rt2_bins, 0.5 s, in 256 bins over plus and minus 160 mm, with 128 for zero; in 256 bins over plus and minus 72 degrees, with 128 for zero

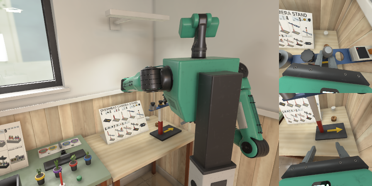R 358 -117 196, 66 39 -64, 50 -86 0, 69. L 555 -30 316, 69 14 -71, 20 -98 0, 18. Base. Camera -729 503 766, 94 -22 -26, -24 -97 -3

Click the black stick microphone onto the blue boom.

0 128 128 128 128 128 128 95 128 128 119 128 128 128 255 128 128 128
